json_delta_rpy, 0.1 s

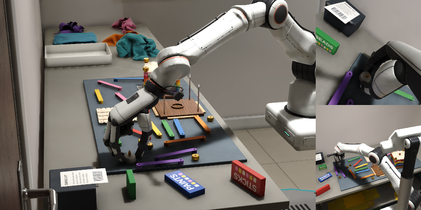R 789 343 34, 0 0 -100, 100 4 0, 27, tips 22 42 176, 34 90 178, 9 90 178, -14 57 88, -30 57 79. Base. Camera 981 1706 711, -18 -92 -36, -98 20 0

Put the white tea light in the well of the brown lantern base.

{"arm": {"position": {"x": -3.0, "y": -5.4, "z": 6.6}, "grip": 0.09, "thumb": {"thumb_x": -0.3, "thumb_y": 1.2, "thumb_z": -0.3}, "ring": {"ring_x": 0.1, "ring_y": 0.5, "ring_z": -1.2}, "little": {"little_x": -0.3, "little_y": 0.8, "little_z": -1.6}}}
